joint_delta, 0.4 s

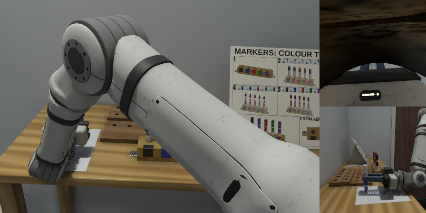R joints -46 63 87 53 -75 155, 691 412 74, 99 -8 7, 8 100 -1, 17. Torso joints 417. Base. Camera -69 219 463, 90 -6 -43, -4 -100 4

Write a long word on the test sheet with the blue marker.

R505504490497506495483 B500500500
